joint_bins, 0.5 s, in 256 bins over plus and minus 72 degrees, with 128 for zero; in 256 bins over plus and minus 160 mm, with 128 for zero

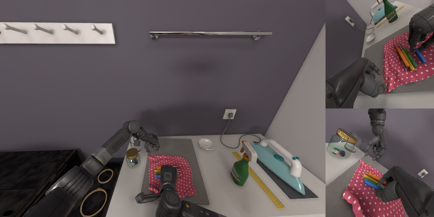R joints 35 16 -72 112 -24 -88 72, 447 7 251, 45 0 -89, 89 -1 45, 0, tips 15 36 124, 16 57 125, 7 45 62, -11 43 56, -22 42 51. L joints 59 19 -45 64 73 -75 -44, 582 87 280, 0 0 -100, -32 95 0, 18, tips 15 -24 124, 15 -70 125, 6 -44 74, -10 -40 66, -22 -39 60. Torso joints 326. Base. Camera 94 5 821, 89 4 -45, 4 -100 0

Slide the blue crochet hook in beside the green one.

129 129 129 125 129 134 128 0 128 128 128 128 128 128 128 128 128 128 128 128 128 128 128 128 128 128 128 128 128 128 47 128 128 128 128 128 128 128 128 128 128 128 128 128 128 128 128 128 128 128
